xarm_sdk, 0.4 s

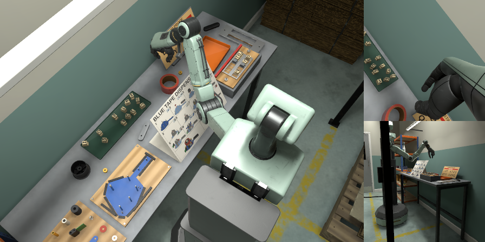R 393 598 1167, 13 6 -99, -26 97 3, 14, tips 20 33 149, 20 79 150, 8 52 89, -13 49 80. Base. Camera -364 -37 2296, 40 29 -87, 55 -83 -2
arm.set_servo_cartesian([393.1, 597.7, 1167.0, 178.5, 8.1, -165.2])
arm.set_gripper_position(100)
arm.move_thumb(19.6, 33.1, 148.7)
arm.move_index(20.3, 79.4, 150.4)
arm.move_middle(8.2, 52.1, 89.3)
arm.move_ring(-13.3, 48.8, 79.6)
base.move(0.0, 0.0, 0.0)

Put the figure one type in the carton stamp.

arm.set_servo_cartesian([283.3, 652.8, 1158.8, 177.7, 10.4, -159.3])
arm.set_gripper_position(104)
arm.move_thumb(19.8, 32.8, 148.7)
arm.move_index(20.2, 79.1, 150.4)
arm.move_middle(8.2, 52.3, 88.8)
arm.move_ring(-13.3, 49.1, 78.9)
base.move(-0.1, 0.0, 0.0)
